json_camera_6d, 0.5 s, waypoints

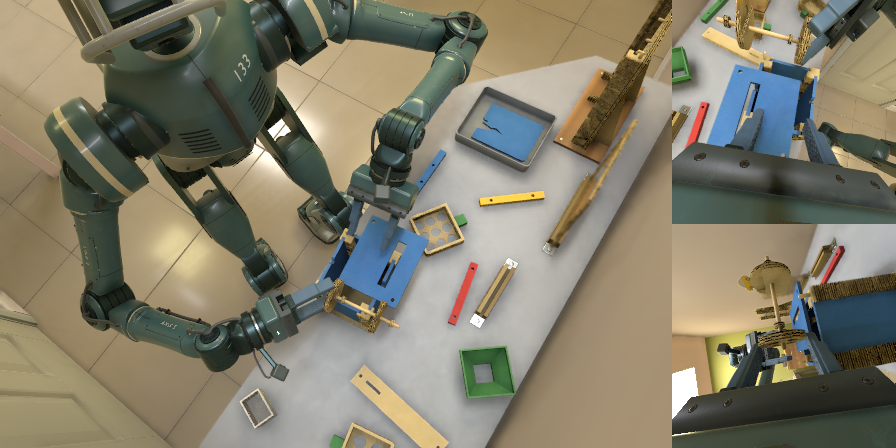R -15 122 874, 89 -42 19, 4 49 87, 61. L 61 21 909, -21 82 53, -88 -40 26, 55. Base. Camera 1045, -11 -35 -93
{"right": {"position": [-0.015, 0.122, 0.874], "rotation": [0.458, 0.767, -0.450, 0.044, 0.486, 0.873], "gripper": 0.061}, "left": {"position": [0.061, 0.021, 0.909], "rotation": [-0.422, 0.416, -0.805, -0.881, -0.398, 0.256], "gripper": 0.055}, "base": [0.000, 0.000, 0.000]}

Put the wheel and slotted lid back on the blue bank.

{"right": {"position": [-0.024, 0.136, 0.865], "rotation": [0.457, 0.767, -0.451, 0.046, 0.486, 0.873], "gripper": 0.054}, "left": {"position": [0.082, 0.013, 0.916], "rotation": [-0.399, 0.356, -0.845, -0.884, -0.395, 0.251], "gripper": 0.078}, "base": [0.000, 0.000, 0.000]}
